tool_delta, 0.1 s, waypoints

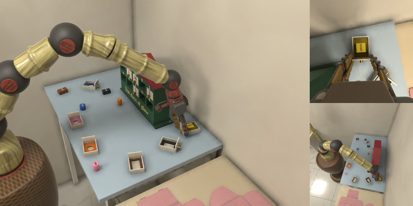R 137 848 984, 24 97 9, 35 0 -94, 55. Base. Camera 881, 1 59 81, 100 -1 0

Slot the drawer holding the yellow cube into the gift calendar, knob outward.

R455490423500500500497 B501500500
